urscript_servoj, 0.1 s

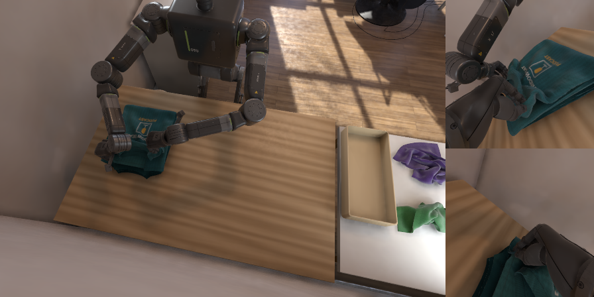R joints 78 27 -87 61 -136 103 -62, 595 -325 84, 0 -10 -100, 7 -99 10, 0, tips 14 46 124, 22 53 127, 4 45 123, -13 47 122, -27 49 110. L joints 73 12 -73 74 92 -59 -35, 494 -104 137, 0 -12 -99, -4 99 -12, 0, tips 16 -37 125, 22 -52 126, 5 -52 126, -12 -47 121, -27 -49 109. Torso joints 311. Base. Camera 840 287 1070, -39 -11 -92, -24 97 -1
servoj([1.3542, 0.4688, -1.5132, 1.0568, -2.3803, 1.7949, -1.0734]) # right
rq_move(255) # right
set_thumb([0.014, 0.046, 0.124]) # right
set_index([0.022, 0.053, 0.127]) # right
set_middle([0.004, 0.045, 0.123]) # right
set_ring([-0.013, 0.047, 0.122]) # right
set_little([-0.027, 0.049, 0.110]) # right
servoj([1.2693, 0.2019, -1.2738, 1.2876, 1.6087, -1.0325, -0.6084]) # left
rq_move(255) # left
set_thumb([0.016, -0.037, 0.125]) # left
set_index([0.022, -0.052, 0.126]) # left
set_middle([0.005, -0.052, 0.126]) # left
set_ring([-0.012, -0.047, 0.121]) # left
set_little([-0.027, -0.049, 0.109]) # left
set_torso([0.311])
set_base([0.000, 0.000, 0.0000])

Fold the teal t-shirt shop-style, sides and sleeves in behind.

servoj([1.3560, 0.4645, -1.5130, 1.0563, -2.3795, 1.7988, -1.0720]) # right
set_thumb([0.020, 0.080, 0.104]) # right
set_index([0.019, 0.029, 0.115]) # right
set_middle([0.005, 0.040, 0.120]) # right
set_ring([-0.013, 0.048, 0.122]) # right
set_little([-0.028, 0.049, 0.110]) # right
set_thumb([0.020, -0.076, 0.105]) # left
set_index([0.019, -0.029, 0.115]) # left
set_middle([0.005, -0.039, 0.120]) # left
set_base([0.000, 0.000, -0.0003])
